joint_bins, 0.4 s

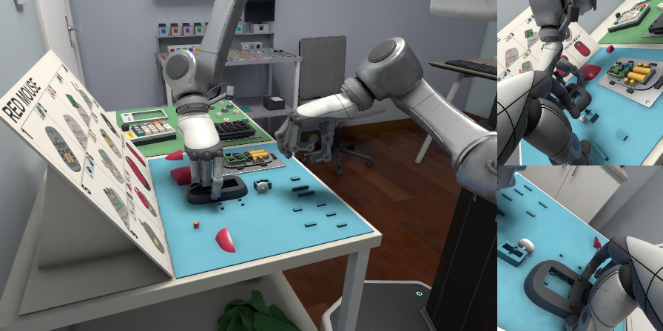R joints 86 9 -139 64 26 31 54, 576 108 16, 0 2 -100, -31 95 2, 34, tips 14 16 127, 16 85 128, 7 47 72, -11 44 64. L joints 13 31 -76 128 -27 -93 80, 398 78 67, 17 0 -99, -99 -1 -17, 20, tips 16 -25 122, 17 -76 124, 7 -47 80, -10 -44 71. Torso joints 846. Base. Camera 495 720 363, 1 -90 -44, -100 -1 0

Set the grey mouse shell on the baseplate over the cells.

132 145 140 148 109 120 135 47 128 128 127 128 128 128 128 128 127 128 129 127 128 128 128 128 128 127 128 49 128 128 128 128 128 128 128 128 128 128 128 128 128 128 128 128
